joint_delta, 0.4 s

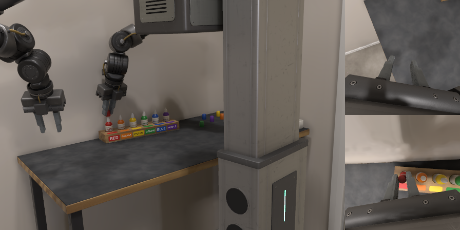R joints 74 2 -110 65 -52 -26 147, 626 -39 116, 40 2 -91, 6 -100 0, 18. L joints 53 55 -80 116 -55 -32 95, 450 274 148, 29 -24 -93, -63 -78 0, 38. Torso joints 871. Base. Camera -593 719 425, 72 -65 -23, -68 -74 -4

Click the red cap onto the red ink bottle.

R491497496485512501489482 B500500500
